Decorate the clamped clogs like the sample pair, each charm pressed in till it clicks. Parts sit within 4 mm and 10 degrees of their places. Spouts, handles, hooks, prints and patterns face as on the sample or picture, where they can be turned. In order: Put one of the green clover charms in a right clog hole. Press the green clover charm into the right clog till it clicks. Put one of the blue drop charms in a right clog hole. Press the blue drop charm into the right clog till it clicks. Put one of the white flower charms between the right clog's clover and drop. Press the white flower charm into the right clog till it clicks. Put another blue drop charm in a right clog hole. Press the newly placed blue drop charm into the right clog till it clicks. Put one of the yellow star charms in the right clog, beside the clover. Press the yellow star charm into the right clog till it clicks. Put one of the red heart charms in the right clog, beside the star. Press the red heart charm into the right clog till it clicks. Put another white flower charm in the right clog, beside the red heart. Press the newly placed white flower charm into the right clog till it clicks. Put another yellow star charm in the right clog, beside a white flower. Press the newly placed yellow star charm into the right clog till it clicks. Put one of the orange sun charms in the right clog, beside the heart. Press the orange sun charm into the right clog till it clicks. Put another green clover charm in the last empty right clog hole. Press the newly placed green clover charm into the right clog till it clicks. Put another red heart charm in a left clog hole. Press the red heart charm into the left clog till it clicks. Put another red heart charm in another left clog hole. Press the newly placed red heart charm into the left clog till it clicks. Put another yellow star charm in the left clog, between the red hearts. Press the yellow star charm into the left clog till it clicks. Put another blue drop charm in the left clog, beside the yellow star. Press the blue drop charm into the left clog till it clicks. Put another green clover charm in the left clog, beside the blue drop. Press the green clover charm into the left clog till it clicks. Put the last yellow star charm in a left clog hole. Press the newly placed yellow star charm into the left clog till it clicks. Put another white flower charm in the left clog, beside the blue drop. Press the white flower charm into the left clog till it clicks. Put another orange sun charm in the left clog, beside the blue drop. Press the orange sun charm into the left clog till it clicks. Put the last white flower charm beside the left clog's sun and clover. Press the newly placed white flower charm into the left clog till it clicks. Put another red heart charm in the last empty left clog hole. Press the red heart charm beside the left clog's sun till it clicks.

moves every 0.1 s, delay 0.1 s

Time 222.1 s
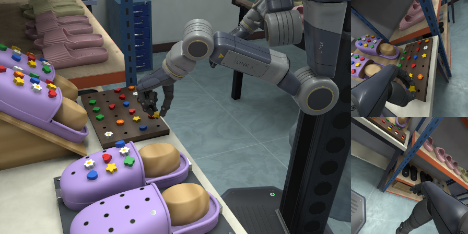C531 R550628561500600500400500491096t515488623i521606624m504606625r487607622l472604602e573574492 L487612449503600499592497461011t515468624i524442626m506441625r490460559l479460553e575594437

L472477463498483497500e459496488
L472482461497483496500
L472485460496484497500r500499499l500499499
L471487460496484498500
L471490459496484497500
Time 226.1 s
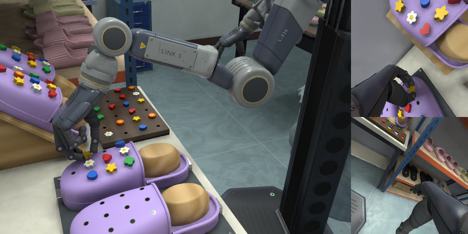C531 R549628561500600500400500491096t515488623i521606624m504606625r487607622l472604602e573574492 L454609399521597491591484537014t515469624i524441625m507439625r490460566l479461560e538583425

Lt500498499i499501499m499501499l500499500
Lt501493498i499502498m499503498r500500498l500499498
L502501501500499500500t501490497i499503498m499504498r500500497l501500497
L501500501499493501500t501491498l501500497
L501499501497487502500i499505499r500500497l501499497
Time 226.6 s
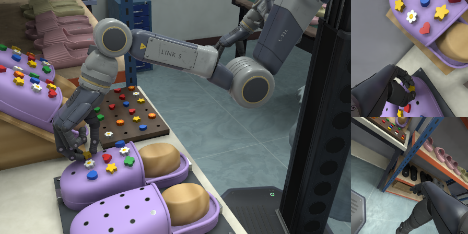C531 R550628561500600500400500491096t515488623i521606624m504606625r487607622l472604602e573574492 L454610399521597491591484539012t515467624i523441625m506440625r490460564l479461558e538583426

L501499500498490501500r500500497l501500497
Lt500494498i500504499m500503499r500500498l500500499
Lt500498499i500501499m500501499r500500501l500500501
Lt500501500i500499500m500499500l500500502
Lt500502500i500497500m500498500r500500502
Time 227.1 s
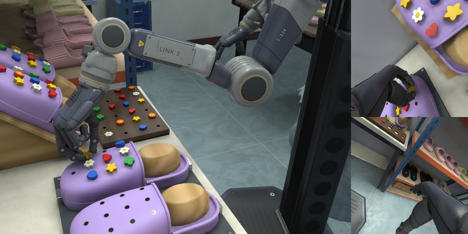C531 R549628561500600500400500491096t515488623i521606624m504606625r487607622l472604602e573574492 L454610399521597491586486549013t515468624i524441625m506439625r490460562l479460556e538583427

L501499501t500503500i500496500m500497500
Li500497500m500497500
Lm500497500
Li500498500r500500501l500500501
Lt500501500r500500502l500500502
L500497500
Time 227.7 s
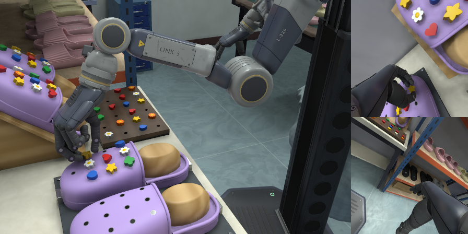C531 R549628561500600500400500491096t515488623i521606624m504606625r487607622l472604602e573574492 L454610399521597491586486549020t515471624i524436625m506435625r490460563l479461557e538583427

L498492500499501502500r500500502
L495487500498501504500t500505500i500495500m501496500l500500501
L489490497497501505500
L485496493497502505500
L492505494
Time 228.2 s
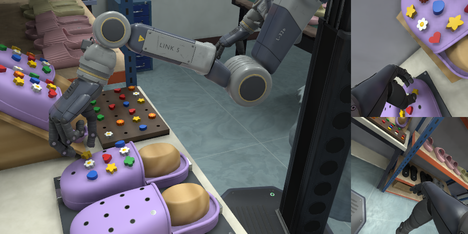C531 R550628561500600500400500491096t515488623i521606624m504606625r487607622l472604602e573574492 L451606398516598489587491548028t515474624i524432625m506432625r490460566l478461559e537582426

L500512497
L505519498
L507525498
L508526498t500500501
L507526497t501500502
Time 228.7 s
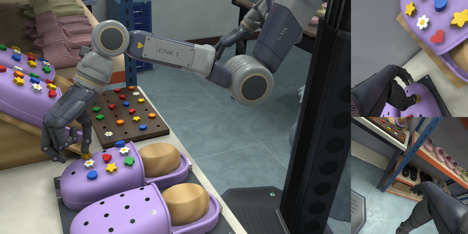C531 R550628562499600500400499491096t515488623i521606624m504606625r487607622l472604602e573574492 L449609397512598487588496547029t513474622i524430625m507431625r490460566l478461559e538583426

Lt502503503
Lt503504503
L505523496
L502506498t504504502
L499487501500500499500t503500502i500503500m500502500
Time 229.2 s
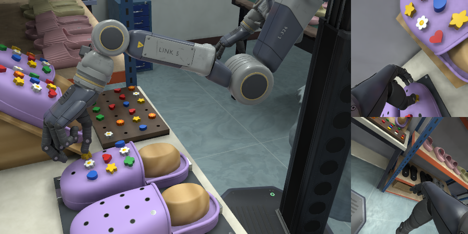C531 R550629561499600500400499491096t515488623i521606624m504606625r487607622l472604602e573574492 L449608397514598487588494547028t514473624i524430625m507431625r490460566l478461559e536582426

L498476510501505502500t501500500i500502500m500503499r500500499
L503474523503509503500t500491498i499504500m499505499r500500497l501500498
L512486538503510502500t499499499i500501500m500501500r499500500l501500500
L516498548503511502500t499501500r500500501
L516505552504511502500m500498501l500500501
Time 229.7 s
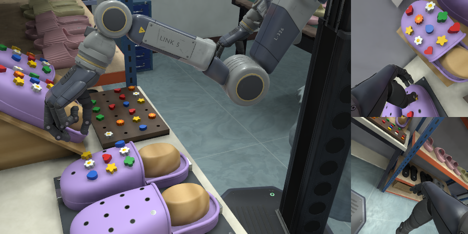C531 R550628561500600500400500491096t515488623i521606624m504606625r487607622l472604602e573574492 L451600409511599490593493535022t516471624i523434625m506434625r490460565l479461559e540584429

L516508551504510502500
L516510550504510502500
L516511551503511502500
L516513551503511502500
L516516548504510502500
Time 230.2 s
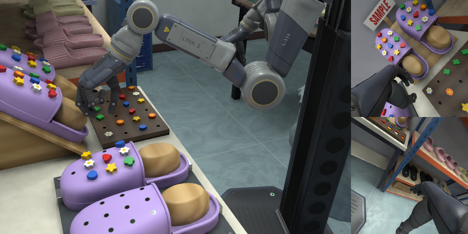C531 R549628561500600500400500491096t515488623i521606624m504606625r487607622l472604602e573574492 L458605434506600494598495517025t515473624i524433625m506433625r490460566l479461559e549589434

L513522538504510503500
L509526527503510503500
L506523514502508502500
L503516504501505501500
L501508500501502501500
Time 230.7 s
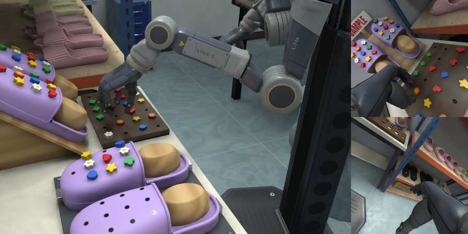C531 R550628561500600500400500491096t515488623i521606624m504606625r487607622l472604602e573574492 L464618453500600499600500498025t515473624i524433625m506433625r490460566l479461559e562593436

hold
hold
hold
L500506499500507500500
L500512499500513500500t500496500i500503500m500504500
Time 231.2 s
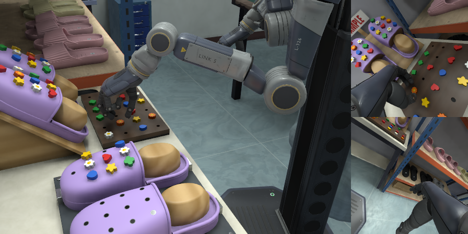C531 R549628561500600500400500491096t515488623i521606624m504606625r487607622l472604602e573574492 L464619453500600500600500495025t515473624i524433625m506433625r490460566l479461559e562593436

L501511500500509500500t500495500i500504500m500505500
L501506500m500505500
Lt500496500i500504500m500505500
Lt500501500i500504500m500505500
Li500504500m500501500
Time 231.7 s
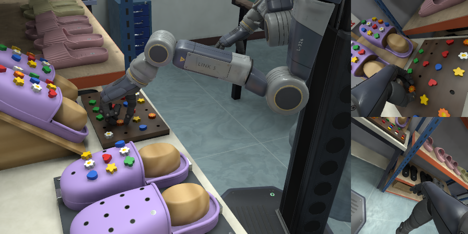C531 R550628561500600500400500491096t515488623i521606624m504606625r487607622l472604602e573574492 L464623452500600500599500485016t515469625i524438625m506439626r490460566l479461559e563593436

Li500504500
Li500505500
Lt500495499i499500500m500503499
Lt501491498i499501499m500505498r500500497l500500498
L501499500t501494499i499499499m500503499
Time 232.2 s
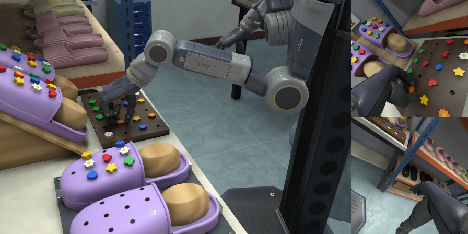C531 R549628561500600500400500491096t515488623i521606624m504606625r487607622l472604602e573574492 L464623452500600500599500485015t515471624i524441626m506440626r490460566l479461559e563593436

L501497500t501494499i500502499m500503499r500500497l500500497
L501491500m500504499r500500497
L500485500500501500500t500493498i500503499r500500497l501499498
L500477499499504498500m500504498r500500497l501499498
L500470494498506496500l501499498
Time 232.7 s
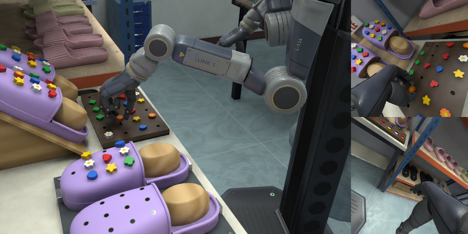C531 R550628561500600500400500491096t515488623i521606624m504606625r487607622l472604602e573574492 L464619452501600500599499483014t516469624i524441625m506440626r490460561l479460556e562593436

L498469480498508496500
L497472466498508496500r500499498l500500498
L497477457498508496500
L497481454498508495500l500499498
L497485453498508495500r499499499e477488479
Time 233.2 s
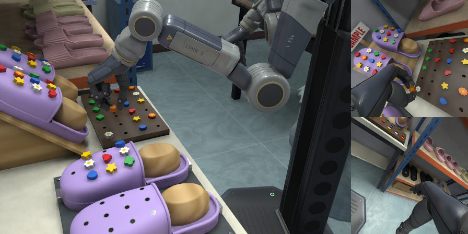C531 R549628561500600500400500491096t515488623i521606624m504606625r487607622l472604602e573574492 L462603434509599495594490468014t516469624i524441625m506440625r490459558l479459553e547588430

L497487452499508495500
L497489452499508495500
L497492453498508495500
L499501459498507495500t499492498i499503499m500505498r500499499
L501509468499507496500t500491498i499504499l500500499
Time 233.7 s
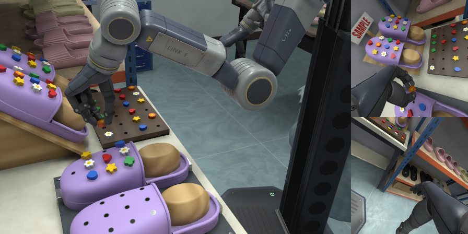C531 R549628561500600500400500491096t515488623i521606624m504606625r487607622l472604602e573574492 L461599410517598491588481456014t515469624i524441625m506440625r490458557l479458552e538582420

L502512482499506497500
L503511494499503498500r500499499
Lt500492498i499503499
L502501501500501500500t500494498i500502499m499504498
Ll500500501
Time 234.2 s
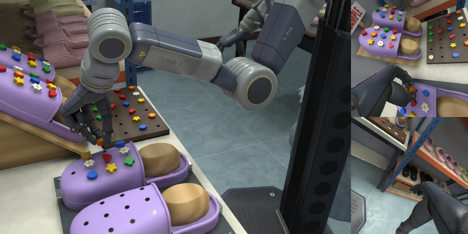C531 R549628561500600500400500491096t515488623i521606624m504606625r487607622l472604602e573574492 L461604403520597489583477450014t515469624i523441625m507440625r490457556l478458551e536579416

Lm499504499r500500501
L500500501
L501503501t500495499i499501500m500503499r500501501
L502506501r500501501l501501501
L503506500t500496499r500501502l501501502
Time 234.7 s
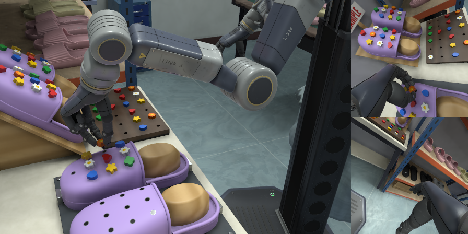C531 R549628561500600500400500491096t515488623i521606624m504606625r487607622l472604602e573574492 L462605403520597489583477449014t515470624i523441625m506440625r490458558l478459552e537580416

L503505500m500502499
L502504500r500500502
L501503500t500497500i500501500r500500501
L501502501t500499500m500501500r500500499
L502502501t500501500i500499500m500499500r500500499l500500499
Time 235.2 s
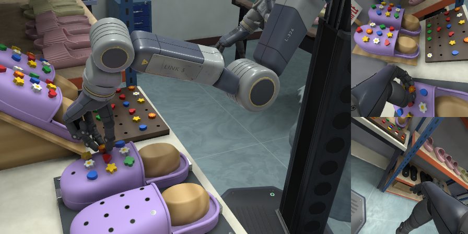C531 R549628561500600500400500491096t515488623i521606624m504606625r487607622l472604602e573574492 L462608402520597489583477449015t515470624i523440625m506440625r490458560l478459554e538580416

L501500501t500502500i500498500m500498500
Lt500503500i500496500m500497500
L501498501t500503500m500497500
Lt500501500i500496500m500496500r500501502l500500502
Li500497500r500502503l501502503
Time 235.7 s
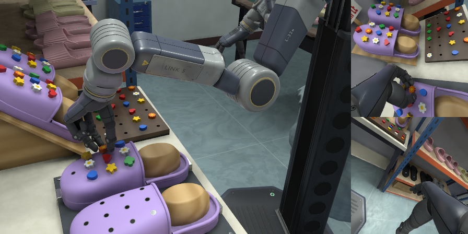C531 R549628561500600500400500491096t515488623i521606624m504606625r487607622l472604602e573574492 L462608402520597489583477449022t515473624i523436625m506436625r490459559l478460553e538581416

Lr500502503l501502503
L500498501m500499500r500501503l501501503
L498492502501500502500
L495488504502500504500t500503500i500496500m500496500r500500502l500500502
L490491506502500505500r500500502l500500502
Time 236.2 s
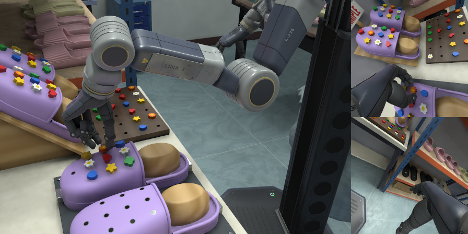C531 R549628561500600500400500491096t515488623i521606624m504606625r487607622l472604602e573574492 L461606403518598490583479449024t515473624i523434625m506434625r490460563l479461557e538580416

L486499508503500504500
L492507506r500500502
L500512501r500499501
L504518499
L507523498
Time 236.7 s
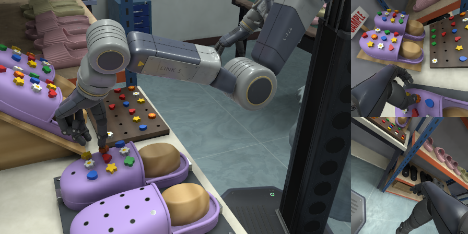C531 R549628561500600500400500491096t515488623i521606624m504606625r487607622l472604602e573574492 L457607405513599493584485448030t515475624i524430625m506430626r490460566l479461559e537580417

L507523498
L506523498501500499500
Lt501503502
Lt501504502
L504520498t501504502
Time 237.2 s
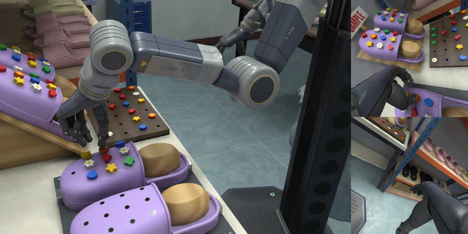C531 R550629561499600500400499491096t515488623i521606624m504606625r487607622l472604602e573574492 L457608405513599491585484449029t515474623i524430625m506430626r490460566l479461559e537580417

L501504501
L498486504t500502502i500503500m500503500
L500476511502501502500t501501501i500501500m500502500
L505474521502501504500t501493499i500504500m500505499r500500499l500499499
L508488537502501504500t501488497i500506499m500506498r500500497l501500497
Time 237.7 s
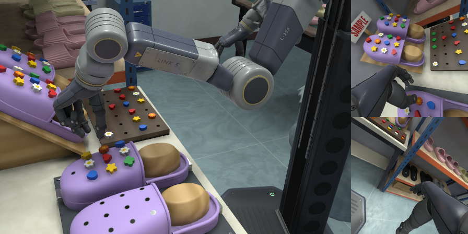C531 R549628560500600500400500491096t515488623i521606624m504606625r487607622l472604602e573574492 L457600410512599494584486448027t515475625i524432625m506433625r490460566l479461559e536580418

L505502548502502503500t500496499i500501500m500501500r499500500l500500501
L500510552501502503500t499502500r500500501
L497512551501502503500t499505501r500500502l500500502
L495512551502502503500
L494511551502502503500m500499500
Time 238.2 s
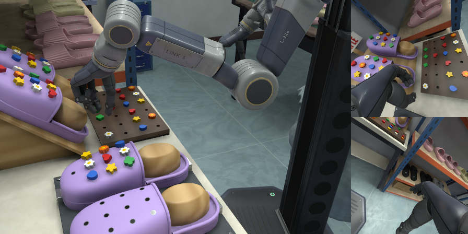C531 R549628561500600500400500491096t515488623i521606624m504606625r487607622l472604602e573574492 L457604434507600496583492445023t515472624i524434625m506434625r490460566l479461560e541585426

L491511550502502503500
L488513547502502503500
L487520534502501503500
L489526520502501503500
L494523508501501502500
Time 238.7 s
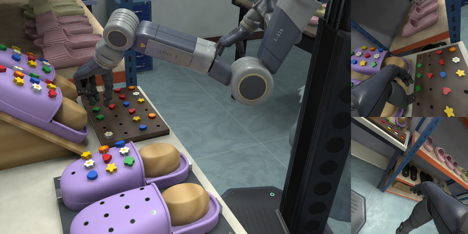C531 R549628561500600500400500491096t515488623i521606624m504606625r487607622l472604602e573574492 L450615458502600499581498442024t515473624i524434625m506433625r490460566l479461560e541586433

L499516502501501502500
L501508500
hold
hold
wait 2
L500499499
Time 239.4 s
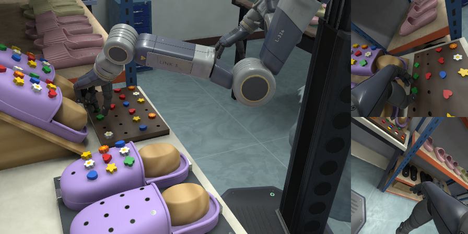C531 R549628561500600500400500491096t515488623i521606624m504606625r487607622l472604602e573574492 L449619459500600500581500441024t515473624i524434625m506433625r490460566l479461560e543587433

hold
hold
hold
L501506500
L501512500t500497500i500504500m500504500
L501511501t500496500i500505500m500505500
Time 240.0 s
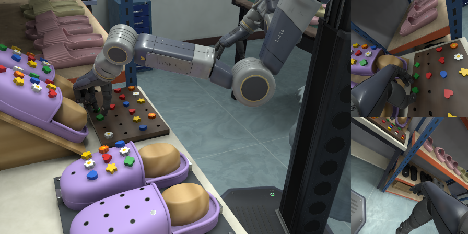C531 R549628561500600500400500491096t515488623i521606624m504606625r487607622l472604602e573574492 L449620459500600500581500441024t515473624i524434625m506433625r490460566l479461560e543587433

L501505501i500505500m500505500
L502502500t500497500i500505500m500505500
Lt500497500i500505500m500505500
L501500500t500502500i500505500m501500500
Lt500497499i500501499m500501499
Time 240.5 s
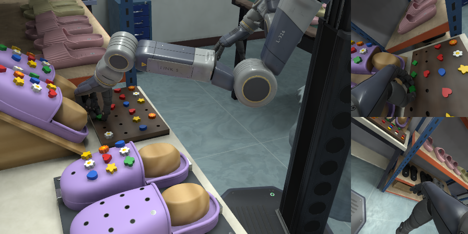C531 R550628561500600500400500491096t515488623i521606624m504606625r487607622l472604602e573574492 L449623459500600500581500441014t515469624i524440626m506440626r490460566l479461560e544587433

Lt501491497i499502498m500503498r500500498l500500498
Lr500500497l501500497
Lt501493499
L501498500r500500497l501499497
L501496500r500500497
